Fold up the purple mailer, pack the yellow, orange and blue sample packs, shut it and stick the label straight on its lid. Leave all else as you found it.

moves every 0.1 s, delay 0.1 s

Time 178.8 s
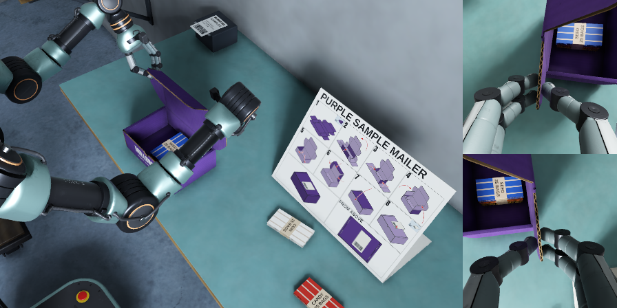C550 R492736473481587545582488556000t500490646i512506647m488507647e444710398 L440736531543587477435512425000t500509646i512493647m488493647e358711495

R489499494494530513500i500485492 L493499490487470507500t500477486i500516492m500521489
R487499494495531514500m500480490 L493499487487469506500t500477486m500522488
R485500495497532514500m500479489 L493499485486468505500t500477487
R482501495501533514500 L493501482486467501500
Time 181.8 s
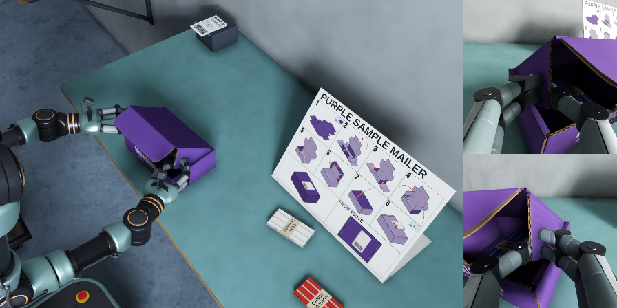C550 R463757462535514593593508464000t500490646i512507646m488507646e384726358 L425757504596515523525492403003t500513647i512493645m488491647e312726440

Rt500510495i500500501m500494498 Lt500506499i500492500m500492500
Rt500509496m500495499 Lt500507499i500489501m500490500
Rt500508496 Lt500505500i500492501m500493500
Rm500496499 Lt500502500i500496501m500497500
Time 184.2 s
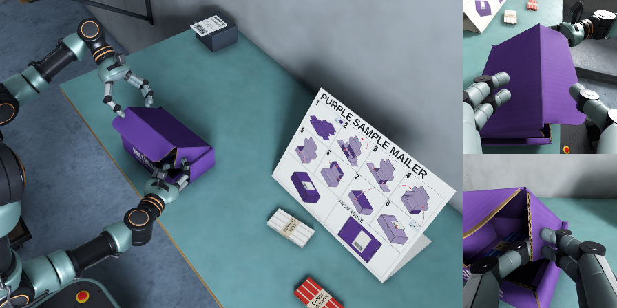C550 R463757462534514593593508465002t500489646i512508647m488508646e385726358 L432737496551554432426487434071t500544646i512456647m488457647e343722485

L499500499500500500500
L499499500
hold
hold
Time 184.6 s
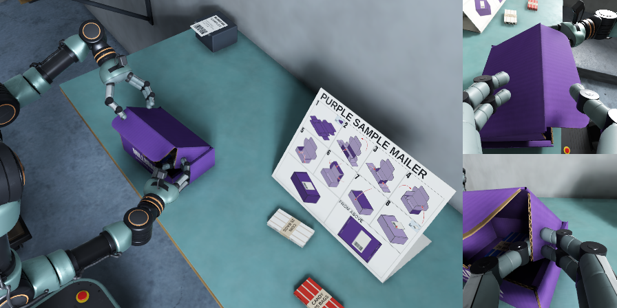C550 R463757462534514593593507465002t500490646i512508646m488508647e385726358 L432738496551554433426487434071t500544646i512456647m488457647e344722484

hold
hold
L499500500
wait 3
L498504496499498501500
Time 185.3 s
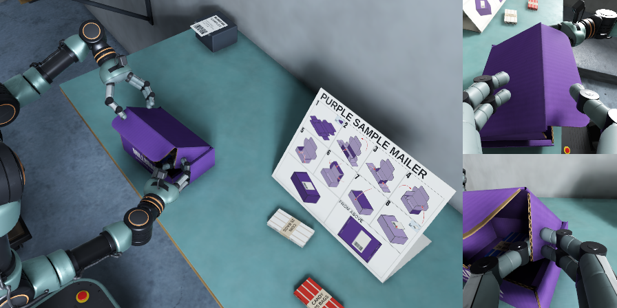C550 R463757462534514593593507465002t500490646i512508646m488508647e385726358 L432738496551554433426487434071t500544646i512456647m488457647e344722484

L497509494499496502500
L498509494499496502500
Rt500505498m500498500 L498506496
Rt500502499i500499500m500499500 L499503498499499500500
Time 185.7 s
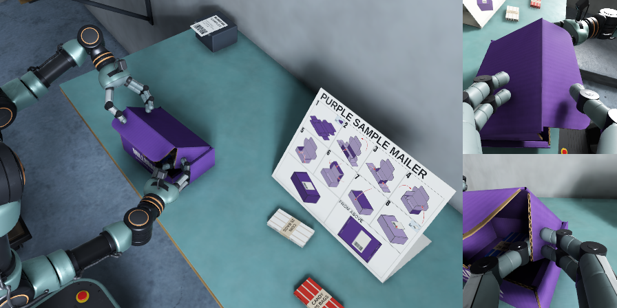C550 R463757462534514593593507465002t500490646i512508646m488508647e385726358 L432741495552554434430484431071t500544646i512456647m488457647e342723482

Rt500499500i500501500m500501500
Rt500498500i500502500m500502500
Rt500497500i500504500m500504500 L499499499
Rt500496500i500505500m500505500
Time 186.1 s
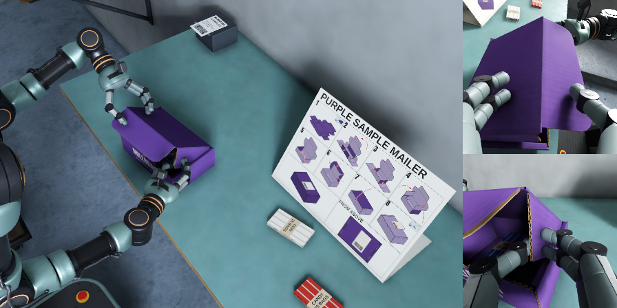C550 R463757462534514593593508465004t500488646i512509646m488509647e385726358 L432742494553553434430483430071t500544646i512456647m488457647e341724481

Rt500495500i500507500m500507500 Lm500499500
hold
hold
hold
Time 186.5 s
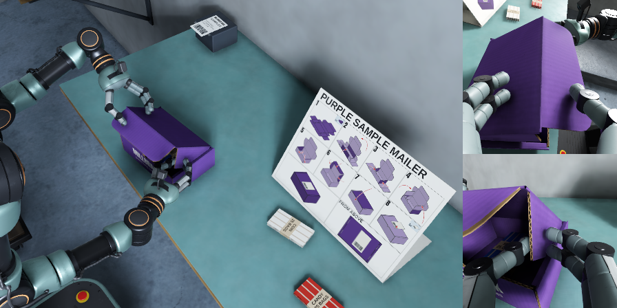C550 R463757462534514593593508465016t500483646i512515646m488516647e385726358 L432742494553553434430483430071t500544646i512456647m488456647e341724481

R497498497
R487496487
R480494475500499500500
R495490466498496499500
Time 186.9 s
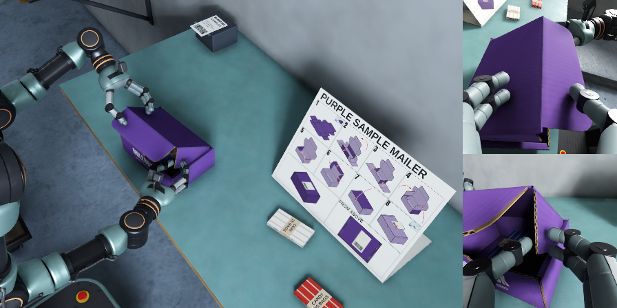C550 R459756459534515593593508465018t500482646i512517646m488517647e382726356 L432742494553553434430483430071t500544646i512456647m488456647e341724481

R516489466497491499500 Lm500500499
R527498481494481498500
R529509498490473496500
R527514507488470495500 Lm500501500
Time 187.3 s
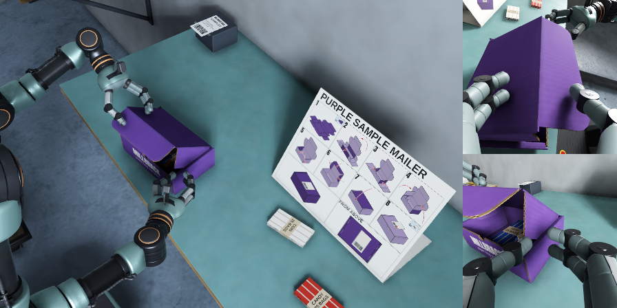C550 R465755448513521597599503486018t500482646i512517646m488517647e396724340 L431742494553553434430483430071t500544646i512456647m488455646e341724481

R524514510487469495500
R522513511487469494500 L497499500500500500500m500501501
R521513510487469494500
R518512510489473496500
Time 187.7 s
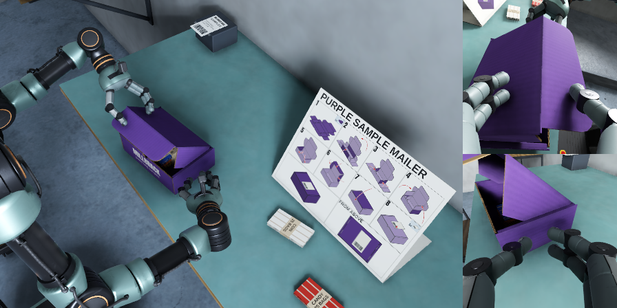C550 R476762452472540587595496532018t500482646i512517646m488517647e426724353 L432742494553554434430483430071t500544646i512456647m488455646e341724481

R516510510490476497500
R511510510491479497500 Lm500502500
R503509515492482497500
R495509518494486497500 Lm500502500
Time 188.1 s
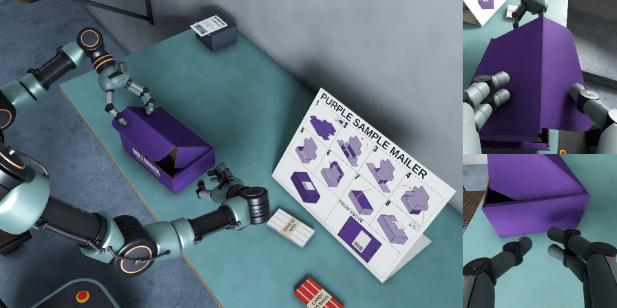C550 R482768456447552566577499563018t500482646i512517646m488517647e445716376 L432742494553554434430483430071t500544646i512456647m488455647e341724481

R494505511497492498500
hold
Lm500502500
hold
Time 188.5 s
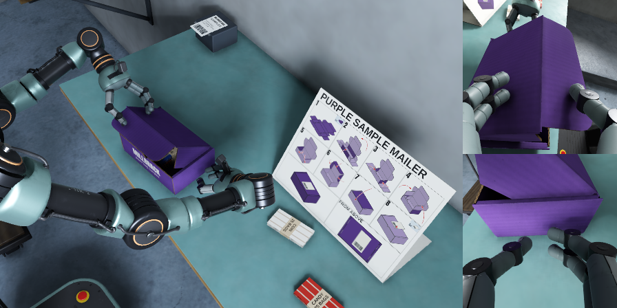C550 R480770461441556558570500571018t500482646i512517646m488517647e450710388 L432742494553553434430483430071t500544646i512456647m488456647e341724481

Rt500495500i500505500m500505500 Lm500503500
Rt500486500i500514500m500513500
Rt500479500i500521500m500521500
Rt500475500i500525500m500525500 Lm500502500
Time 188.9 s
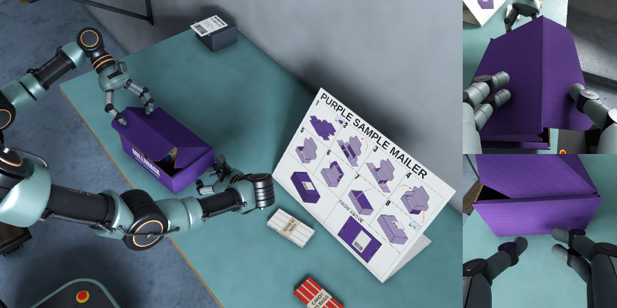C550 R481770460441556559570500571042t500470646i512529647m488528647e450710388 L432742494553553434430483430071t500544646i512456647m488457647e341724481

Rt500474500i500527500m500527500
Rt500473499i500528499m500528499
Rt500472499i500528500m500525500 Lm500501500
Rt500475496i500524496m500527495
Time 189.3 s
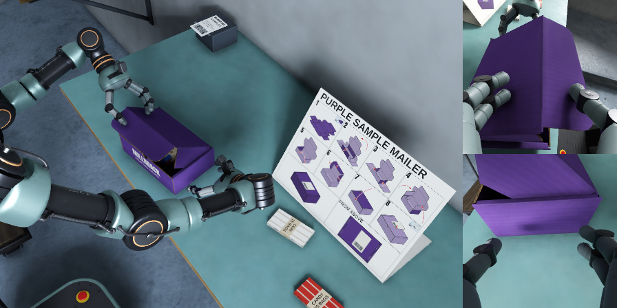C550 R481770460441556559571500571101t500441646i512558647m488558647e450710388 L432742494553554434430483430071t500544646i512456647m488457647e341724481

Rt500475490i500526489m500527489
Rt500476486i500527485m500528485
Rt500477483i500525485m500524485
hold
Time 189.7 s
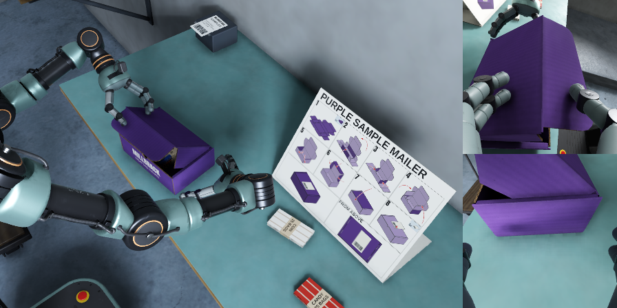C550 R481770460441556559571500571126t500409635i512592636m488592636e450710388 L432742494553553434430483430071t500544646i512456647m488457647e341724481

hold
Rt500498497
R495499502 Lm500501500
R487502509 Lm500500499
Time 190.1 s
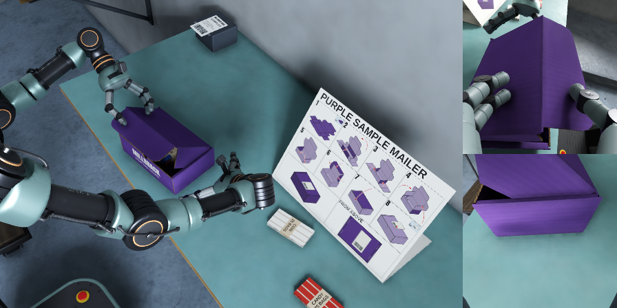C550 R481770460441556559571500571126t500398626i512602629m488602629e450710388 L432742494553554434430483430071t500544646i512456647m488457647e341724481

R481505515t500500501i500499500m500499500 Lm500500499
R480505517t500506505i500495504m500495504 Lm500500499
R483502515t500505504i500494503m500494503 Lm500500501
R487501511t500505504i500495503m500494503 Lm500500501
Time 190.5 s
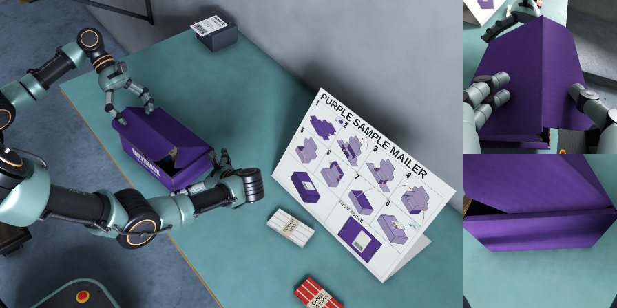C550 R473772467441556559570500571126t500401629i512600631m488598631e446712390 L431742494553553434430483430071t500544646i512456647m488456646e341724481

R492500506t500503503i500490506m500495502
Rt500503503i500495503m500495504
R498498500t500504504i500496503m500495504
R499498499t500504504i500496502m500496503
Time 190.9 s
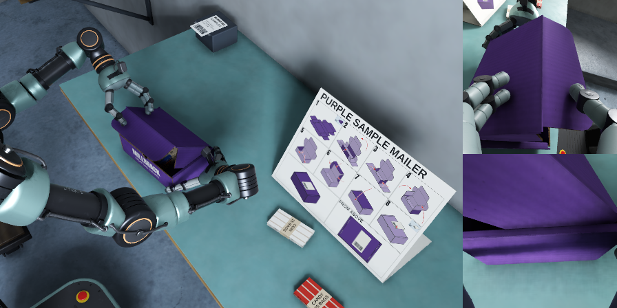C550 R471773470441556559571500571126t500406632i512591636m488591635e444713391 L431742494553553434430483430071t500544646i512456647m488456647e341724481

Rt500502502i500498501m500498501
Rt500505502i500494503m500496502
R500498498t500509505i500491505m500491505
R502496497t500516508i500485508m500485507
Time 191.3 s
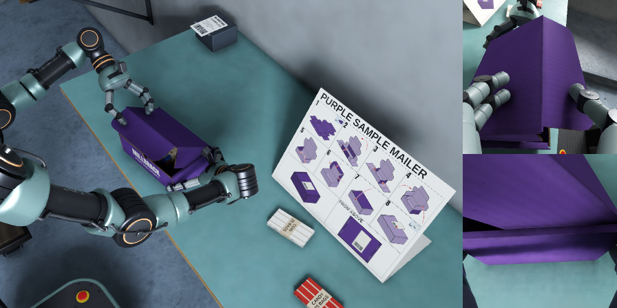C550 R471772469441556559571500571126t500411636i512588637m488587638e444713391 L432742494553553434430483430071t500545646i512456647m488456647e341724481

R502496496t500523510i500480509m500480508 L499500499502500498500t500499499i500501500m500501500
Rm500483506 L498502497506500494500t500494499i500505500m500505500
Rt500523509i500481508m500483507 L497504496510499490500t500486498i500511499m500511499
Rt500523509 L497506497513499488500t500484498i500513499m500513499
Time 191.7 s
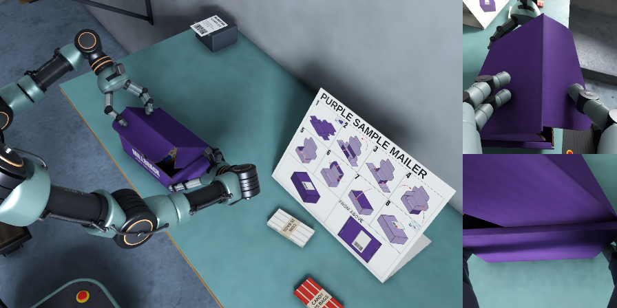C550 R472772469441556559571500571126t500414638i512584640m488581641e444713391 L431743494556554437430492429066t500542645i512459647m488458647e340724479

L497508498514500486500t500491499i500506499m500509499
R499498499 L498508498514500486500t500489499i500509499m500513499
L498507499513500487500t500495500i500504500m500507500
R498498500500499500500t500526509i500469511m500485505 L499506499512500488500t500501500i500499500m500498500
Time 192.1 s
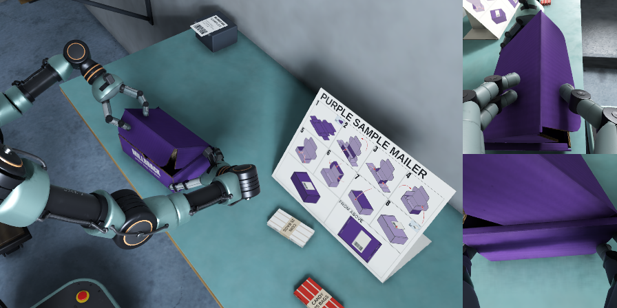C550 R472772468442556559571500570126t500419641i512586639m488574645e444713390 L431746493567553449431520430045t500531644i512471645m488466646e332727473

Rt500524509i500468512m500488505 L499506500511500489500t500501500i500498500m500498500
Rt500521508i500474511m500490504 L500505500511500489500m500498500
Rt500518507i500476510m500493503 L501505500511500490500t500501501i500500501m500505500
Rt500513505i500479509m500497501 L501505501510500490500m500504500
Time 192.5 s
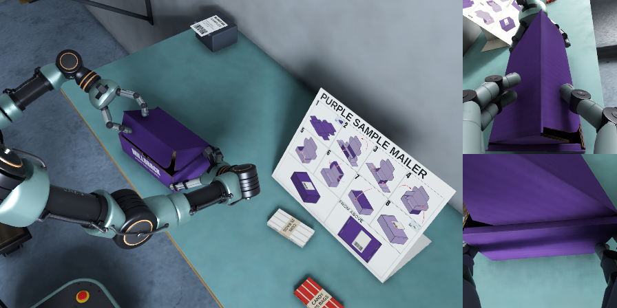C550 R472771468442556559571500570126t500419642i512587639m488574646e444713391 L431748493576549457436543436048t500532644i512470645m488465646e327728468

Rt500509504i500481509m500499500 L500505501510500489500t500501501i500503501m500505500
Rt500506503i500482508m500502499 L499508499512499487500m500504500
Rt500505502m500503499 L498510498512499488500t500498500i500501500m500501500
Rt500504502i500483508m500504499 L496512496509500492500t500489498i500505499m500506499
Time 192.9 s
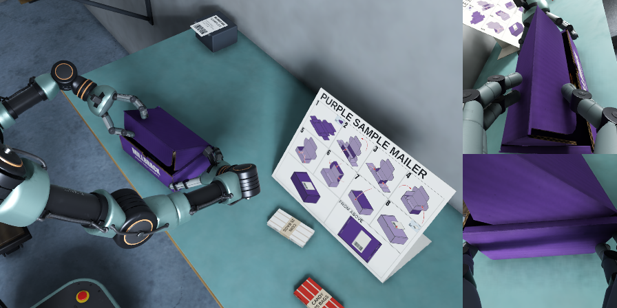C550 R472771469442556559571500570126t500418641i512587640m488575645e444713391 L431751493583542465445562444046t500534645i512472647m488470646e322729463

Rm500503499 L496510496505500496500t500480495i500512497m500513497
Rt500508503i500478509m500498500 L497506498t500475492i500517495m500520495
Rt500514506i500476509m500486505 L499502499500500499500t500483494i500512496
Rt500516507m500486505 Lt500489498i500510498m500516497
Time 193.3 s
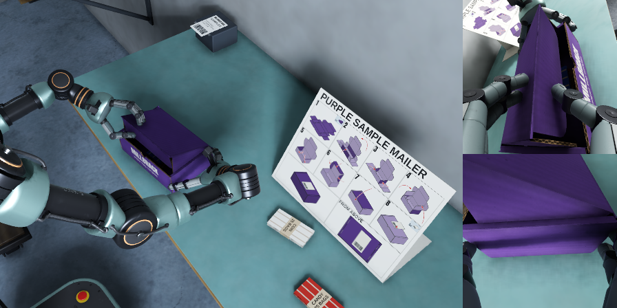C550 R472771468441556559571500571126t500418641i512581643m488576645e444713391 L430754493586540468449569449025t500520642i512481644m488474645e319729460

Rt500515506i500488505 Lt500497501i500503501m500510499
Ri500488505m500494503 Lt500501502i500499502m500506500
Rt500510504i500490504m500499501 Lt500503501i500497501m500504500
Rt500506503i500491504m500502500 Lt500503501i500496501m500503500
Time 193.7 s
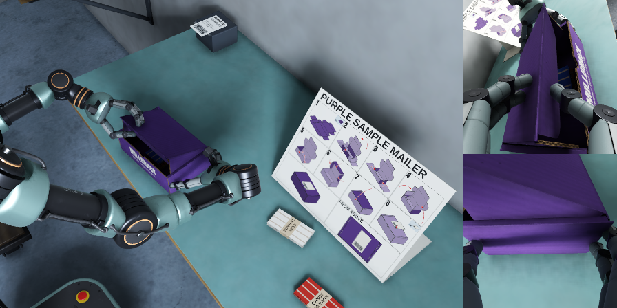C550 R472771468441556558571500571126t500423644i512577645m488569648e445713391 L429754492586540468449569449024t500521644i512483645m488476646e318729460

Rt500504502i500491504 L501501499t500503501m500503500
Rt500503501i500492503m500503499 Li500497501m500502500
Rt500502501i500493503m500504499 Lt500501501
Rt500501500m500504498 Lt500501500i500498500m500502499
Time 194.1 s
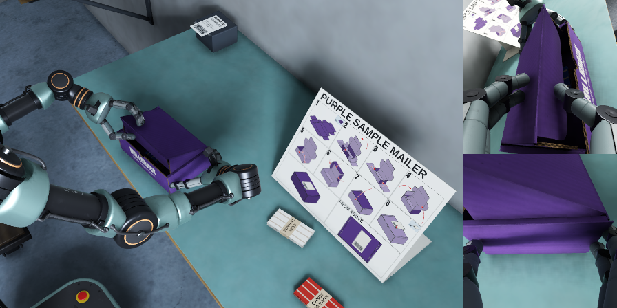C550 R472771468441556558571500571126t500423644i512577645m488570648e445713391 L429754492586540468449569449031t500525645i512479646m488475646e318729460

Rt500501500i500494502 Li500498500
Rt500501500 Lm500501500
Rt500501500i500495502m500499500
hold
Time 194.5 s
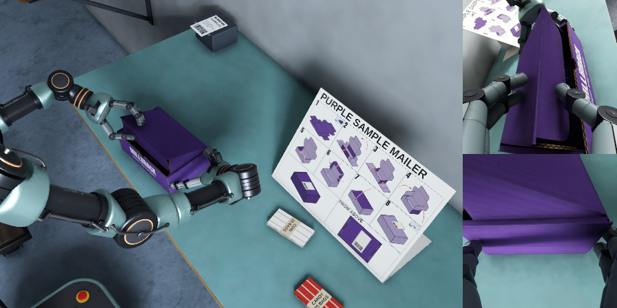C550 R472771468441556558570500571126t500422643i512577645m488573646e445713391 L430754492586540467449569448034t500527645i512478646m488474646e318729460

Ri500496502 L499500500499500501500
Rt500501501i500496502m500500501 L494502501496502504500t500499500m500501500
Rt500499500i500498501m500502500 L491505502494503506500t500501500i500499500m500500499
R499500499t500491495i500508496m500511495 L492507500492502508500t500503500i500497500m500499499
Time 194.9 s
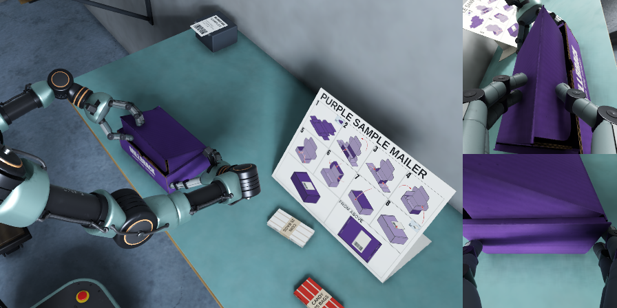C550 R472771468441556559571500571126t500422644i512576646m488573647e444713391 L428755492584542464445565447036t500528645i512477646m488471647e318729461

Rt500481486i500521487m500523486 L494507496491500509500t500501500i500499500m500503499
Rt500478483i500525484m500526483 L494508495490500510500t500501500i500498500m500503499
R500498499i500518487 L494510495490500510500t500506500i500490500m500498499
R501498498 L495512496491500509500m500497499
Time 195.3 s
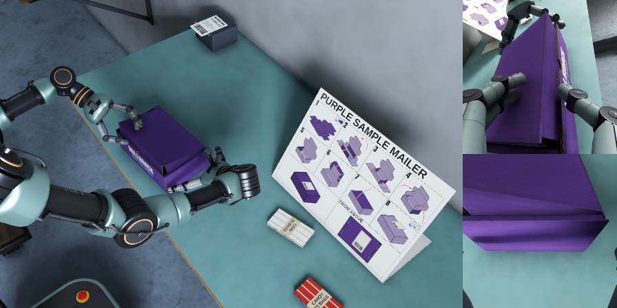C550 R472771468441556558570500571126t500400628i512599632m488599632e444713391 L425759491577548457436547439044t500531645i512473646m488465647e320729464

R506492491 L496513497493500508500t500505500
R516479476500502500500 L498510499
R521464467500503500500 L499506499499500502500m500502500
R518449473 L499503499i500499500m500502500
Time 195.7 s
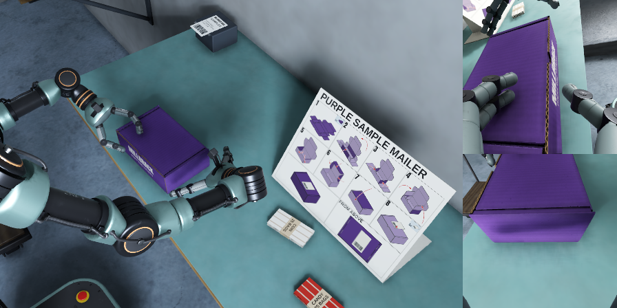C550 R477765462443556559572500570126t500398626i512601630m488602629e445714386 L424763490573550454433538436054t500536645i512466646m488462646e321729465

R511450484 L499501499m500503500
R504472494 Lm500504500
R501492500 Lm500506500
hold
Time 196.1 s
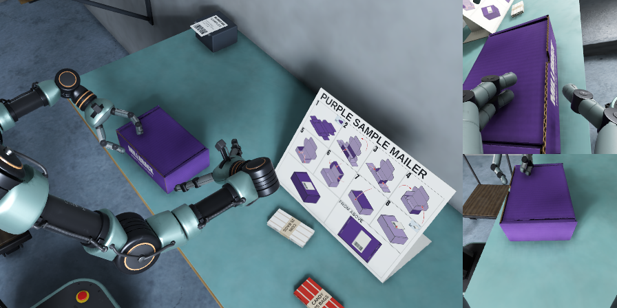C550 R481750455443556560572500569126t500398626i512601630m488602629e448714377 L424764490573550454433538436055t500536645i512465646m488461646e321729465

R499499500 Lm500506500
Lm500506500
Lm500507500
R493495502 L499499499
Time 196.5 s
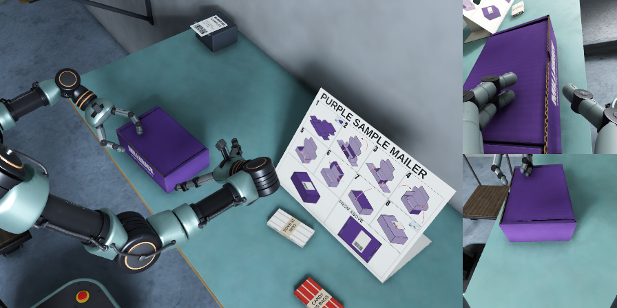C550 R481750456443556560572500569126t500398626i512601630m488602629e448714377 L424763490573550454433538436055t500536645i512465646m488462646e321729465

R477486509 L499495499m500508500
R469482511 L499490499
R479488506 L499482499m500504500
R493495501 L496474502m500498500
